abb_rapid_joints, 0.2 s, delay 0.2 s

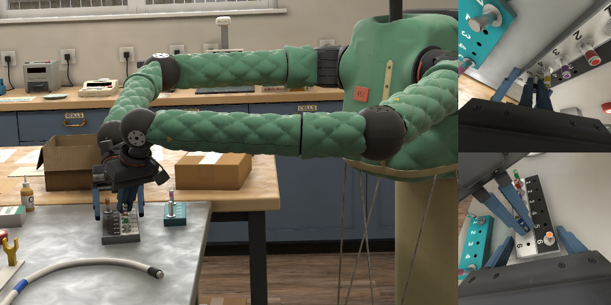R joints 93 30 -104 79 -68 34 -23, 992 -8 19, 34 62 -71, 88 -47 0, 88. L joints 84 22 -80 65 99 -76 -48, 991 18 40, 1 -43 -90, 100 3 0, 8. Torso joints 570. Camera 1785 1500 511, -58 -79 -21, -80 60 -4
T_ROB_R: MoveAbsJ [93.1,29.6,-104.3,78.8,-68.5,34.4,-23.4], vmax, fine, tool0;
T_ROB_R: g_MoveTo 87.8;
T_ROB_L: MoveAbsJ [83.5,22.3,-80.0,65.3,99.4,-76.3,-47.8], vmax, fine, tool0;
T_ROB_L: g_MoveTo 8.4;
Set_torso [569.9];

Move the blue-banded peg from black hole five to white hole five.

T_ROB_R: MoveAbsJ [93.3,31.0,-104.4,80.2,-68.7,34.4,-23.4], vmax, fine, tool0;
T_ROB_L: MoveAbsJ [83.3,22.2,-80.2,65.2,99.2,-76.1,-47.9], vmax, fine, tool0;
T_ROB_L: g_MoveTo 0.4;
